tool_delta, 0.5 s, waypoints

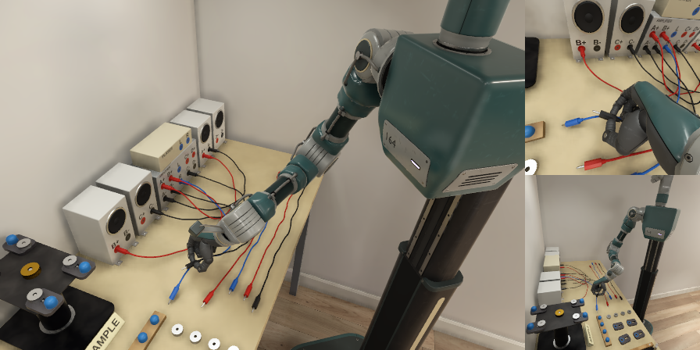R -140 725 573, -28 91 -29, -55 9 83, 1, tips 18 33 106, 18 55 110, 6 43 72, -10 40 64, -21 39 58. Base. Camera 776, 3 60 80, 100 -4 0

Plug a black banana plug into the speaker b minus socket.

R525549501497506543499t500508496i503487492m500500494r500500495l500500496 B500500500
